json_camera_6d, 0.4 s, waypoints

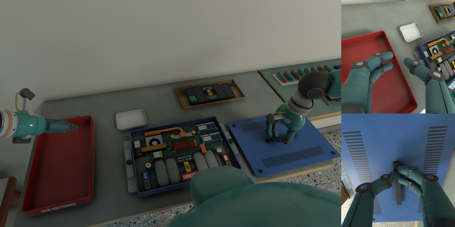R 359 80 683, -4 65 76, -25 -74 62, 0, tips 0 -8 143, 12 7 145, -12 7 145. L -292 38 557, 35 11 93, 93 1 -36, 21, tips 0 20 146, 12 -18 147, -12 -18 147. Base. Camera 592, 2 -65 -76
{"right": {"position": [0.359, 0.080, 0.683], "rotation": [-0.968, 0.166, -0.189, -0.249, -0.740, 0.624], "gripper": 0.000, "thumb": [0.000, -0.008, 0.143], "index": [0.012, 0.007, 0.145], "middle": [-0.012, 0.007, 0.145]}, "left": {"position": [-0.292, 0.038, 0.557], "rotation": [0.050, -0.994, 0.099, 0.935, 0.011, -0.355], "gripper": 0.021, "thumb": [0.000, 0.020, 0.146], "index": [0.012, -0.018, 0.147], "middle": [-0.012, -0.018, 0.147]}, "base": [0.000, 0.000, 0.000]}

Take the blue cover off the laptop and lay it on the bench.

{"right": {"position": [0.359, 0.083, 0.686], "rotation": [-0.968, 0.168, -0.185, -0.248, -0.733, 0.633], "gripper": 0.000, "thumb": [0.000, 0.023, 0.119], "index": [0.012, -0.021, 0.128], "middle": [-0.012, -0.019, 0.128]}, "left": {"position": [-0.292, 0.038, 0.557], "rotation": [0.051, -0.994, 0.098, 0.933, 0.013, -0.359], "gripper": 0.021, "thumb": [0.000, 0.020, 0.145], "index": [0.012, -0.018, 0.147], "middle": [-0.012, -0.018, 0.147]}, "base": [0.000, 0.000, 0.000]}
